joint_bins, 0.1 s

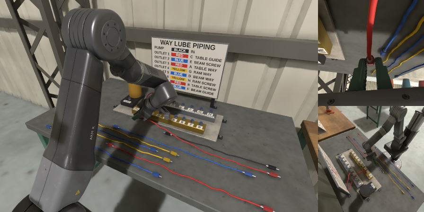R joints -1 40 79 48 73 53, 551 124 876, -7 71 -70, -95 -25 -16, 13. Torso joints 350. Base. Camera 27 -307 1356, 74 42 -53, 49 -87 0

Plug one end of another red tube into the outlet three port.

125 124 127 119 127 125 1 128 128 128 128
